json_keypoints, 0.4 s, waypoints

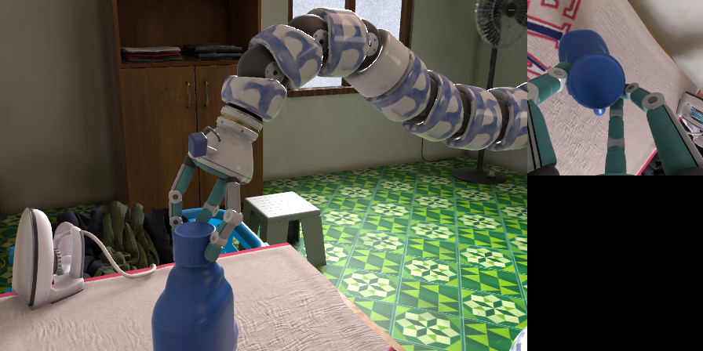R 1024 -76 277, 49 8 -87, 25 -97 5, 33, tips 0 -60 146, 5 6 148, -4 4 147. Camera 1183 558 557, -37 -88 -29, -92 39 0
{"arm": {"points": [965.1, -85.3, 381.5, 1017.2, -50.3, 275.8, 1030.3, -101.7, 278.6], "thumb": [0.0, -60.3, 146.0], "index": [5.1, 5.7, 148.0], "middle": [-3.7, 4.2, 147.3]}}

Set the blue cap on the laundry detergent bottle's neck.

{"arm": {"points": [955.8, -55.7, 381.4, 1019.1, -42.1, 274.9, 1004.6, -107.5, 279.1], "thumb": [0.0, -16.5, 137.5], "index": [-34.1, -19.3, 103.9], "middle": [34.2, -19.8, 104.6]}}
